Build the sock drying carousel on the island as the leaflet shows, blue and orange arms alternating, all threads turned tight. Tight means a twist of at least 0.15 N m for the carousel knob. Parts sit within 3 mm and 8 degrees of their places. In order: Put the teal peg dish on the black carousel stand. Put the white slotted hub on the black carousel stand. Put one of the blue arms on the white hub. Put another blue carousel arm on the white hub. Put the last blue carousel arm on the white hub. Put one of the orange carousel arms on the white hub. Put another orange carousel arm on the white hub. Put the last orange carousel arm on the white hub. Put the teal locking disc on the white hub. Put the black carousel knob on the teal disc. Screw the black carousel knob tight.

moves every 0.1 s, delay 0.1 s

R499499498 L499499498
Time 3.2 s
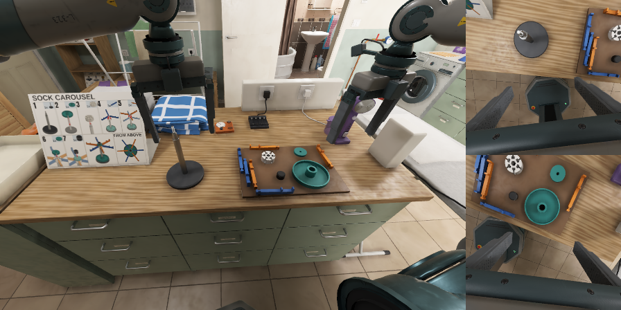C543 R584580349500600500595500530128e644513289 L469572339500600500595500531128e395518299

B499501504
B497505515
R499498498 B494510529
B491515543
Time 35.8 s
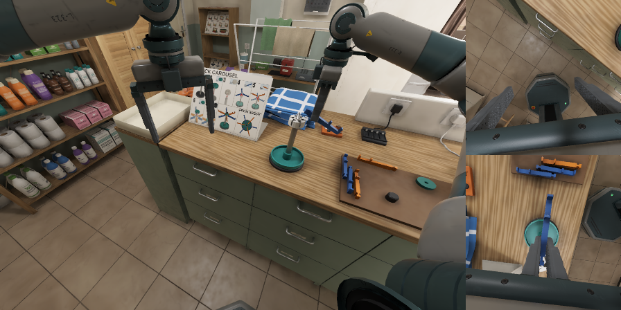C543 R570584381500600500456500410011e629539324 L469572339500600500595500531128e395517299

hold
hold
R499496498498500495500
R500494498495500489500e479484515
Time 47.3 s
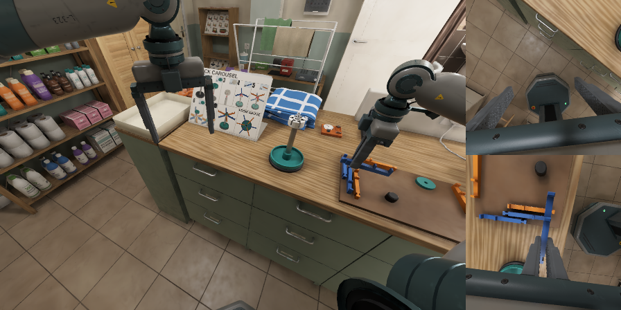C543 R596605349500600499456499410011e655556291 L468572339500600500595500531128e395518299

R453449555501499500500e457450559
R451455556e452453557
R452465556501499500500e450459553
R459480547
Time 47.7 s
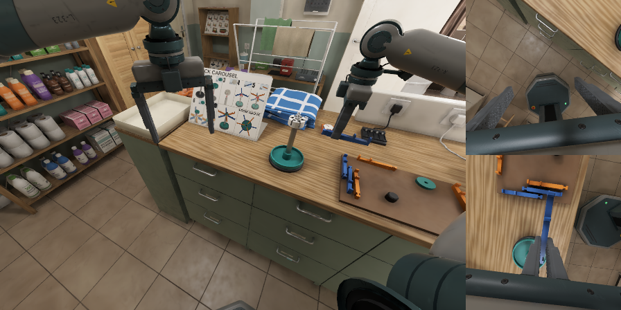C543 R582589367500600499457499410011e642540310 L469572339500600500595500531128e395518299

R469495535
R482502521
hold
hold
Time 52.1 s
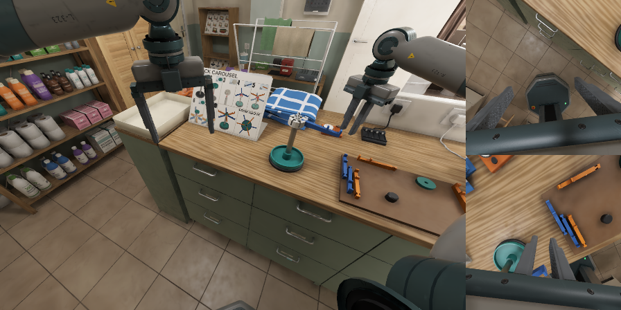C543 R604598379500600500549500413025e646547306 L469572339500600500595500531128e395518299

R533569496501454500500
R526558496501464500500
R517545497501475500500
R509527498
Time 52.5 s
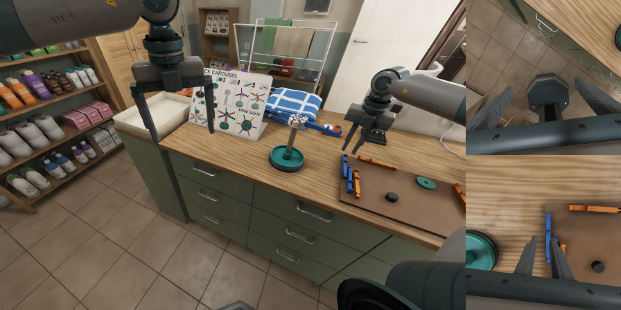C543 R615620378500600500584500446025e650555300 L469572339500600500595500531128e394518299

R504513498
R501504498500498499500
hold
hold
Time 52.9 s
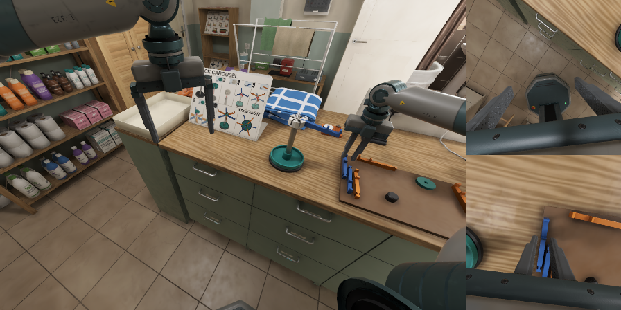C543 R617628378500600500590500456025e651556299 L468572339500600500595500531128e394518299

hold
R499508498
R499517498e498500502
R499524497e498501503
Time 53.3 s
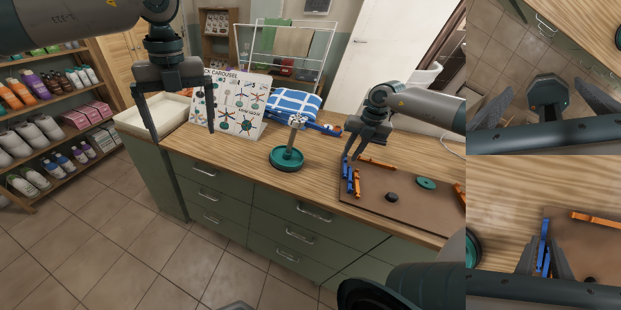C543 R617628378500600500590500457025e650556299 L469572339500600500595500531128e395518299

R498524496e499501502
R495517491
R492509484
R489503478
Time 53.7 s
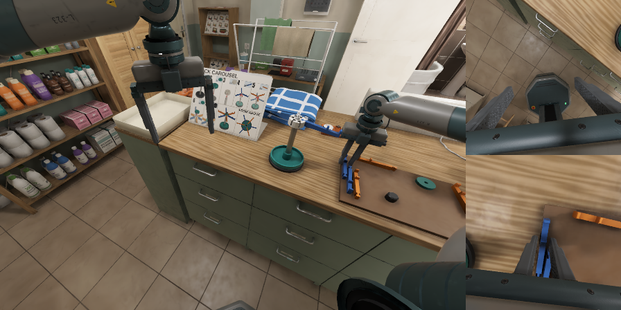C543 R617636377501600500590499457025e650557299 L469572339500600500595500531128e394518299

R488500475
R488499475
R489499477
R492499484
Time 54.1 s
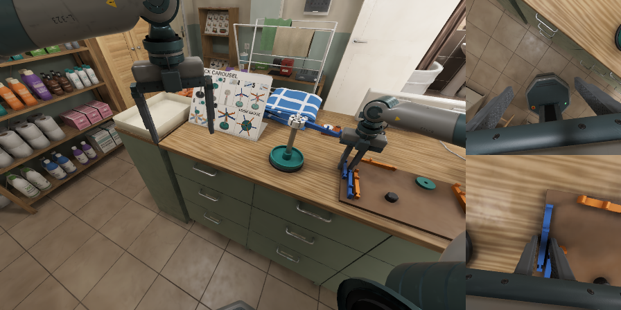C543 R613637370501600500590499457025e653558295 L469572339500600500595500531128e394518299

hold
hold
R499499498
R499499498500500501475
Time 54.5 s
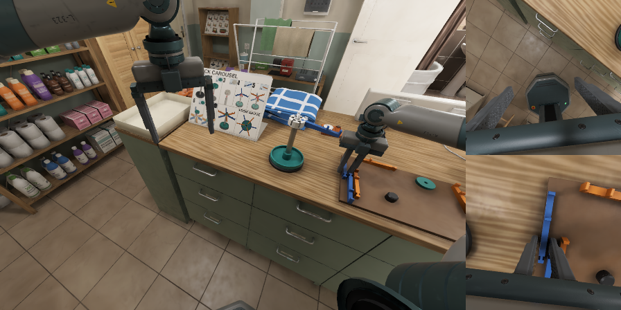C543 R612637367501600500590499457025e654559293 L469572339500600500595500531128e395518299

hold
hold
R500499499
hold
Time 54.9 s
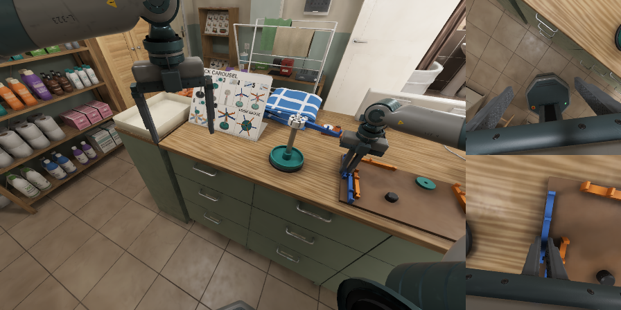C543 R612637367500600500590500457011e654559293 L469572339500600500595500531128e395518299

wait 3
R500499499
hold
hold
R500487499
R501473498500499500500
R511457495500497500500
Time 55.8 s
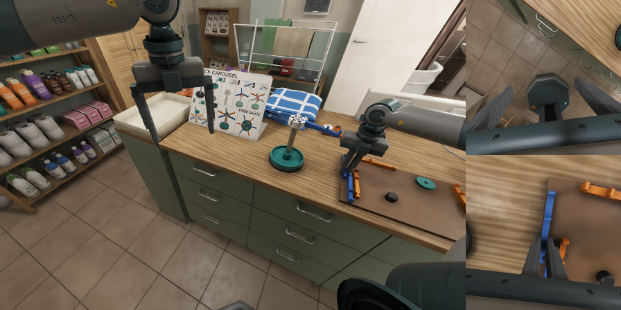C543 R612637367500600500590500457011e654559293 L469572339500600500595500531128e395518299

R520446492500494499500
R511436497500491499500
R494430506500488500500
R475427516500487499500
